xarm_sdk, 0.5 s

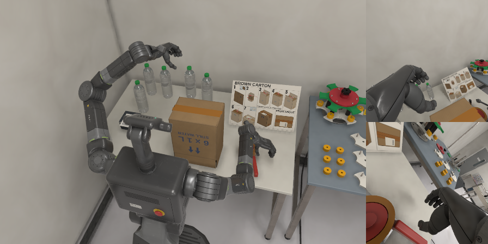R 529 -425 848, -14 -9 -99, 35 -94 3, 50, tips 15 14 124, 21 79 125, 4 80 125, -13 80 122, -27 82 110. L 519 44 1426, 26 -45 -85, -95 4 -31, 58, tips 15 -10 124, 21 -83 125, 4 -83 125, -12 -84 122, -27 -86 109. Base. Camera -553 -385 2228, 64 26 -73, 30 -95 -7
right.set_servo_cartesian([528.6, -425.3, 848.3, 178.1, 9.5, 20.2])
right.set_gripper_position(443)
right.move_thumb(14.9, 14.4, 124.0)
right.move_index(21.3, 79.4, 125.3)
right.move_middle(4.1, 79.5, 125.1)
right.move_ring(-12.6, 79.7, 121.6)
right.move_little(-27.5, 81.9, 109.6)
left.set_servo_cartesian([518.7, 43.8, 1426.0, -160.1, -24.8, -100.8])
left.set_gripper_position(513)
left.move_thumb(14.9, -10.3, 124.1)
left.move_index(20.9, -83.1, 125.2)
left.move_middle(4.1, -83.2, 125.0)
left.move_ring(-12.2, -84.3, 121.7)
left.move_little(-27.2, -85.9, 109.0)
base.move(0.0, 0.0, 0.0)

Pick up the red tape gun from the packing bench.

right.set_servo_cartesian([527.8, -371.8, 840.2, 179.9, 5.7, 22.0])
right.move_thumb(14.8, 14.6, 124.0)
right.move_index(21.3, 79.3, 125.3)
right.move_middle(4.1, 79.6, 125.2)
right.move_ring(-12.6, 79.1, 121.6)
right.move_little(-28.0, 81.2, 109.5)
left.set_servo_cartesian([518.4, 45.2, 1426.1, -160.0, -24.8, -100.8])
left.set_gripper_position(515)
left.move_thumb(14.9, -10.0, 124.1)
left.move_index(20.8, -83.3, 125.2)
left.move_middle(4.1, -83.4, 125.1)
left.move_ring(-12.2, -84.1, 121.7)
left.move_little(-27.4, -86.2, 109.0)
